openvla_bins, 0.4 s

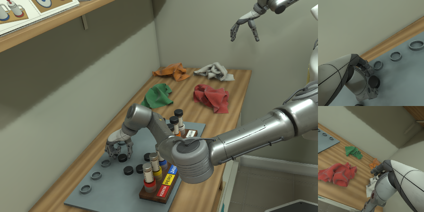R 436 -340 1521, 12 87 49, -86 -15 48, 104, tips 9 -10 133, 25 112 135, 7 113 135, -11 113 131. L -154 203 1247, 12 87 49, 97 0 -23, 43, tips 14 -21 134, 25 -80 135, 7 -80 135, -11 -43 71. Base. Camera 1602, -12 -86 -49

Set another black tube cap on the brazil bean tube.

128 128 128 128 128 128 255 128 128 128 128 128 128 128 128 128 128 128 128 128 132 130 128 128 128 39 130 108 122 127 138 126 128 138 125 128 128 126 128 128 128
